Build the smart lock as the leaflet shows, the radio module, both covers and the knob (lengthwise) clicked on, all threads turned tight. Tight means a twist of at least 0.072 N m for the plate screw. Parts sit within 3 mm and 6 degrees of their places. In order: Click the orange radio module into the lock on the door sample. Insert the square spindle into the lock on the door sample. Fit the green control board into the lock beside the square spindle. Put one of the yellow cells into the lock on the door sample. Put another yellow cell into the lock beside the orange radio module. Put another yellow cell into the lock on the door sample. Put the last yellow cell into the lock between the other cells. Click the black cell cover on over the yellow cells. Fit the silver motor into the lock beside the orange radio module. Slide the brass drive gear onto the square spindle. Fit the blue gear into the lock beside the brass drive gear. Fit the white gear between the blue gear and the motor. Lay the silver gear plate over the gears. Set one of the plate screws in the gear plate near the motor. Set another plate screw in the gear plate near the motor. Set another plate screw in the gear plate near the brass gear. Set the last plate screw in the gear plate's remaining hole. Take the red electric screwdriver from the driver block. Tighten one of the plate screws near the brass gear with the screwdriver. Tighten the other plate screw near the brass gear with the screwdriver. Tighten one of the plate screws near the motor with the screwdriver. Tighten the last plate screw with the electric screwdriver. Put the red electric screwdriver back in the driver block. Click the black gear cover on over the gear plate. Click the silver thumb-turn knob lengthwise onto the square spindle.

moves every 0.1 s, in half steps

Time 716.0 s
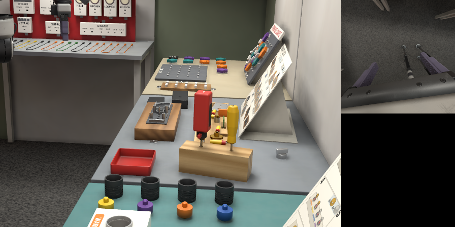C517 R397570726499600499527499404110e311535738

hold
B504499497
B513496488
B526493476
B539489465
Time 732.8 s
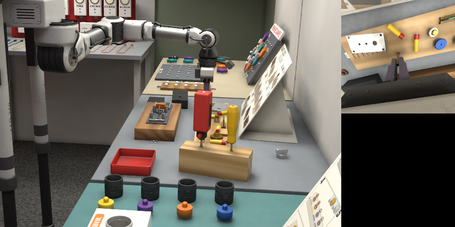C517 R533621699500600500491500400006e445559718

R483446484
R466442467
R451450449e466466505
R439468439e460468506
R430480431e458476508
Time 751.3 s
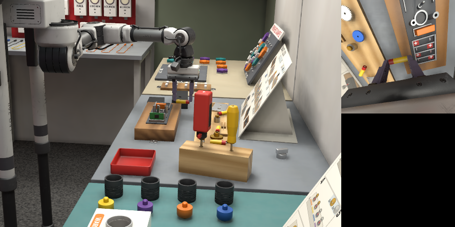C517 R509619692500600500401500514047e425565724

R425494520500492500500
R429500520500492502500
R444510515500494502500
R463516511
R481512504500498500500
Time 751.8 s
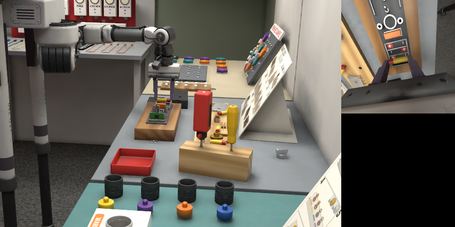C517 R493619696500600500400500509047e407566725

hold
R500502500
hold
hold
hold
R500500498
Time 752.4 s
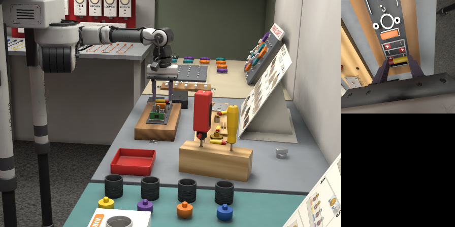C517 R492621696500600500400500508047e406567725

R503502496498500502500
R503506495
R502510498
R502512500
R500512500
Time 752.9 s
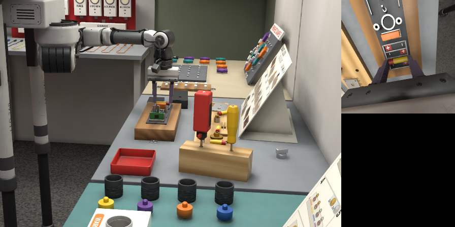C517 R492623696499600499400500508047e407568725

R500510500
hold
R500502500
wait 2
R500502500500500500510
R500502500500500500506
hold
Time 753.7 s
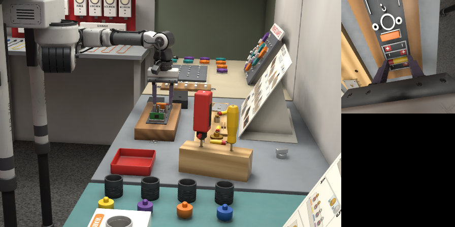C517 R492624696500600499400500508047e407569725

hold
R500490498
R503476496e502484500
R512466482e516474501
R525460456500502500500e541474500
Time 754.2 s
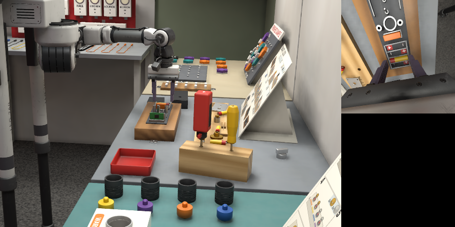C517 R493620694500600499400500508053e409566725

R538466432e564478498
R544480421500504500500e576482495
R547490416500504500503
R551496408500504500500
R557500401500504500500e605492476
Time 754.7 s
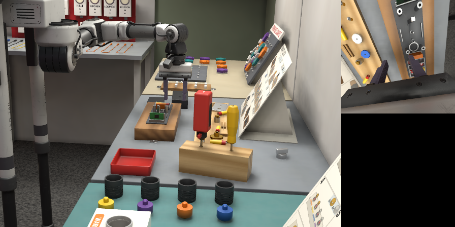C517 R505614674500600500401500511053e430562723

R560502396500504500500e608492469
R560500392e613492457
R563500390500504498500e613492447
R563500390e608494440
R561500390498504500500e601496435
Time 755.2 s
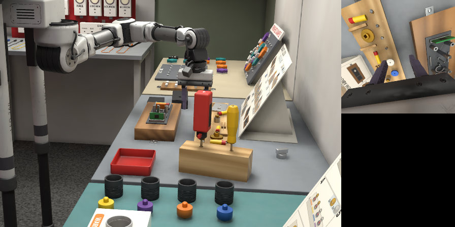C517 R519615648500600501401500514056e460559711

R560502392498506500503e594498429
R560508394e589502422
R554522403500504498500e576510426
R545542417e562524433
R532552443500502498500e542528451
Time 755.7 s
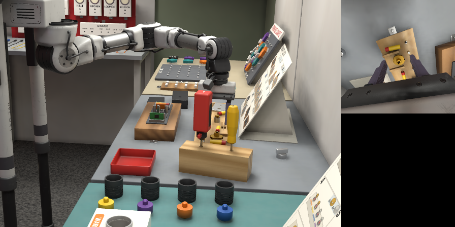C517 R534618621499600500402499518059e482561691

R518548471e522522474
R507532493
R500514500
hold
R500500500
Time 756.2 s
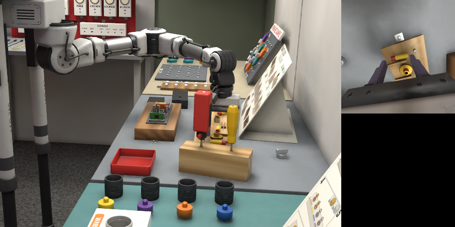C517 R538626615500600500402500518059e485565688

hold
R500504502
R496512501
R494520501
R496522501
R500516502
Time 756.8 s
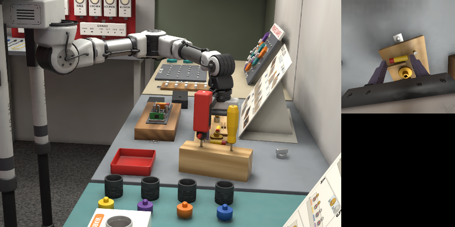C517 R537629615500600500402500518059e484567688

hold
hold
R500500500500500500460
R500500500500500500460
R500500500500500500460
hold
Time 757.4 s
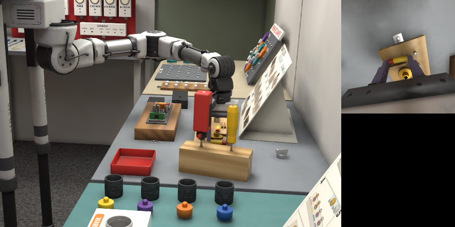C517 R537631615500600500402500518048e484567688

R500500500500500500460
R500500500500500500490
R500500500500500500490
R500500500500500500490
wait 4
R498484502
R495464507
R482448531500498500500e476472530
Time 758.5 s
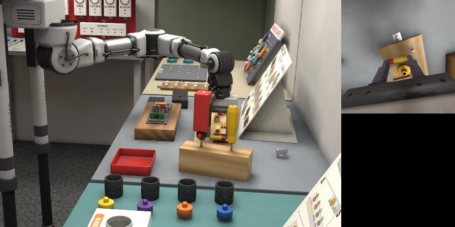C517 R536626616500600500402500518047e484566689

R467444555e458466549
R453454574500496502500e440472564
R446466587500496502500e427484571
R440476598500496502500e414490574
R436480604500496502500e404492573
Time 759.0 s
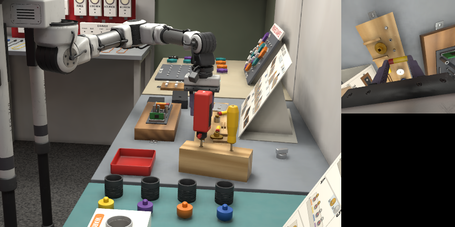C517 R523616638500600500401500515047e467560706

R432482607500496502500e392494570
R431482609502496500500e388494561
R431482611502496500500e381498554
R431482611502496502500e379504545
R431486611500494502500e377506534
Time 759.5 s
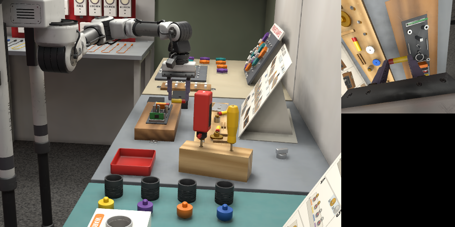C517 R504611667500600500401500511047e436559721

R434496607e379506525
R440518596500496502500
R451538580
R470546549502498500500
R487540522
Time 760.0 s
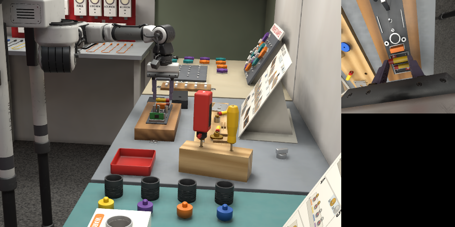C517 R492618687500600500400500508047e411565725

R497524505
hold
hold
hold
R500502500
R498508500498500500500
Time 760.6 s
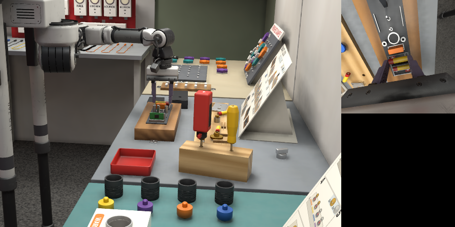C517 R492620687500600500400500508047e410567725

R496512499
R498512500
R500510500
R500510500
R500510500
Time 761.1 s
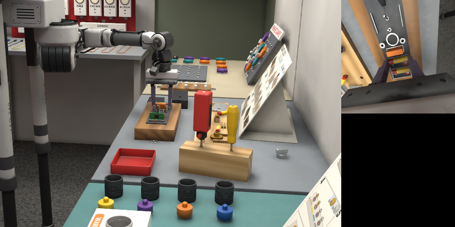C517 R492623687500600499400500508047e409569725

hold
R500502500
R500502500500500502500
hold
R500502500500500500510
R500502500500500500506e500494500
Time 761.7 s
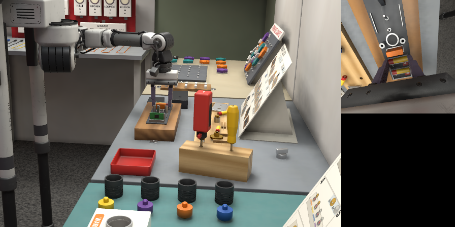C517 R492624687500600499400500508047e410569725

hold
hold
hold
R504488501
R510474500500498500500
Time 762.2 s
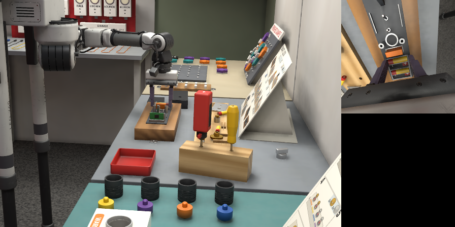C517 R491624687500600499400500508053e410568725

R530468504500490500500
R553470509500480500503
R569480512500476500500e564480495
R575490511502474500505
R577494511502472500500
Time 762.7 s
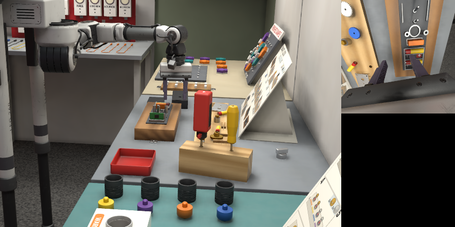C517 R506617689499600499400499491058e423564725

R581496514500472498500
R591500516500470498500e575492482
R603502517500466498504
R607504517500462498500
R603510517500464498500
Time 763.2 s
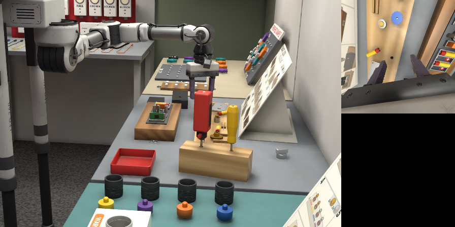C517 R531617693500600499408499462062e444563719

R595522515502468498500e581506463
R583536515502472500500e571512463
R555540509502480498500e546514475
R527540506500490498500
R509524504
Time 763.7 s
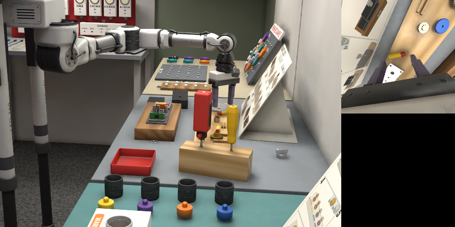C517 R549625696499600500418499443062e460567711

hold
hold
hold
R500510498
R501518496
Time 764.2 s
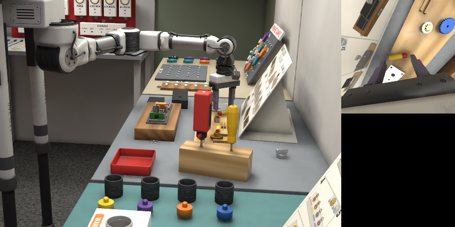C517 R549627696500600500418500443062e460568711

R501522494
R501518496
R500510500
R500504500
hold
R500500500500500500460
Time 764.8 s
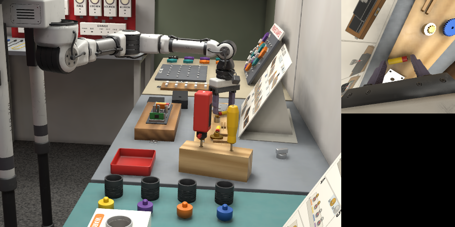C517 R549631695500600500418500443062e460570711

R500500500500500500460
R500500500500500500460
R500500500500500500460
R500500500500500500460
R500500500500500500490
R500500500500500500490
R500500500500500500490
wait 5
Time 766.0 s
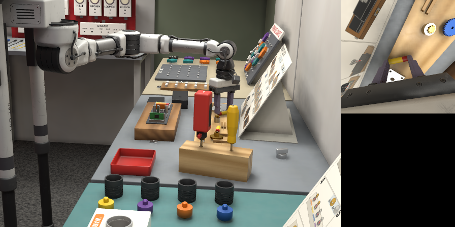C517 R549631695500600500418500443047e460570711

R496484501
R487470502500504500500
R465464503500512500500
R442466505500520500500e449478529
R427470506500526500500e434480534
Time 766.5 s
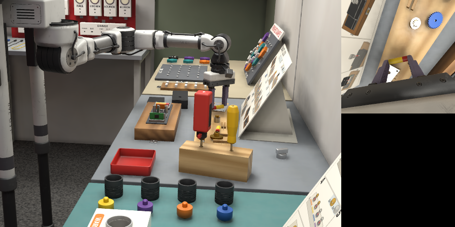C517 R544625696500600500415500448047e453567715

R421478507500528502500e431484531
R419484506500528502500e427488528
R415486507500530502500
R409484508500532502500
R404486509500532502500
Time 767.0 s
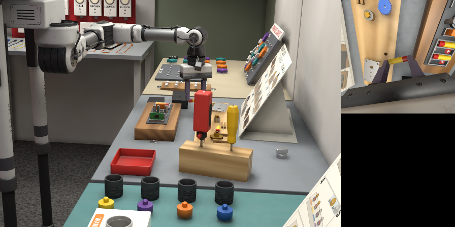C517 R520619698500600501403501475047e433564723

R409488508500532502500e413492515
R415492505500530502500
R419498506500528502500
R423506507498528502500
R442514505498520502500
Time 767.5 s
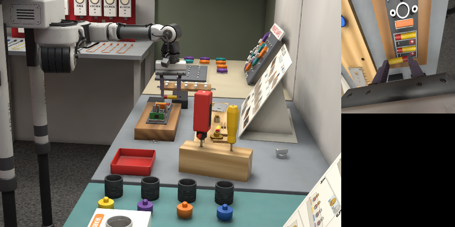C517 R497618700500600500400500502047e411565725

R465520503500512502500
R484516501e486498499
Re496494499
hold
hold
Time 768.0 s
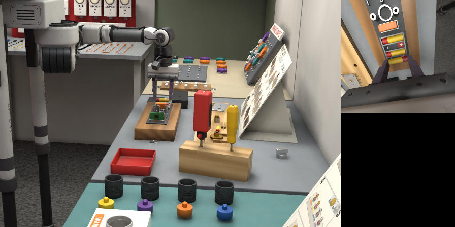C517 R492621700499600500400499508047e406566725

hold
hold
R502502500
R504506501498502500500
R504508501
R502510500
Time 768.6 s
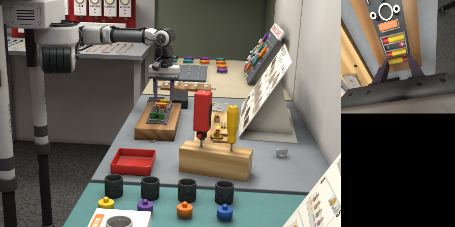C517 R493622700500600499400500509047e406566725

R500512500
R500512500
R500510500
R500506500
hold
hold
R500500500
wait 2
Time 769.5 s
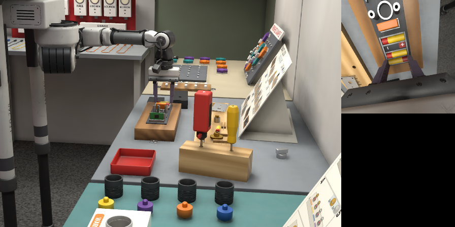C517 R493624700500600499400500509047e406568725

hold
R500500500500500500510
R500500500500500500506
hold
hold
R500496500
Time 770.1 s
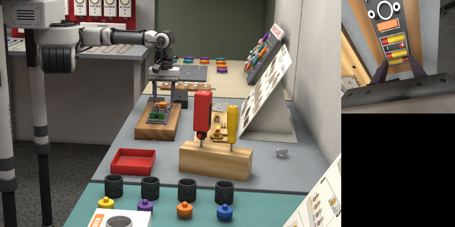C517 R493624700500600499400500509053e406568725

R502486498500498500500
R508474489500492500500
R524470470500478500500
R540474453500464500500
R548484442500456500500e566478497
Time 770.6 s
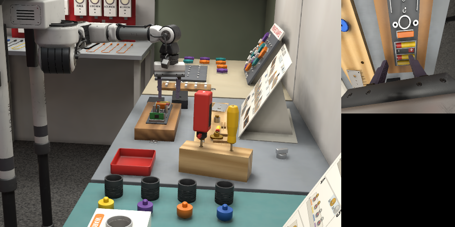C517 R499618693500600499401500489053e413565725

R551492439500452500500e571478494
R553496439500452500500
R556498436500448498500
R564500425500440498500
R572500415500432498503e602484469
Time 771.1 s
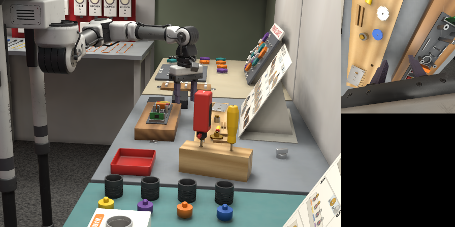C517 R515617675500600500418500443053e434561722

R577500409498430500500e604478462
R575500411498430500500
R572506416500432498500
R567514422500438498500
R559528430500444498500
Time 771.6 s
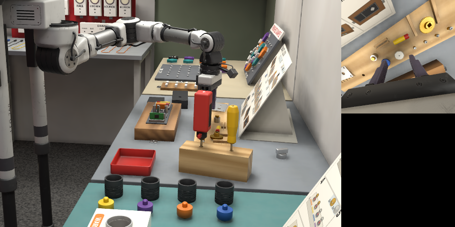C517 R532618655499600500461500408056e461558710

R548538444500454498500e559512459
R529540465498472498500e533514476
R513532486498488498500e514514491
R502518498
R500504500500500500500
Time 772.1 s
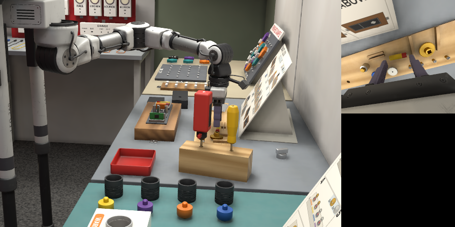C517 R539627647500600500484500401056e469562704

hold
hold
R502508500
R504516499
R504522499
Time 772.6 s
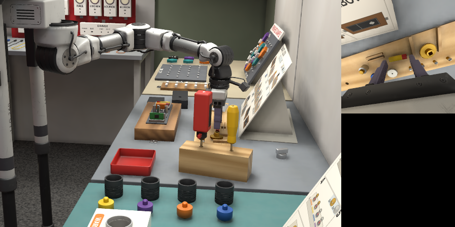C517 R539629646500600500483500401056e470563704

R502520498
R500512500
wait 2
R500500500500500500460
R500500500500500500460
R500500500500500500460
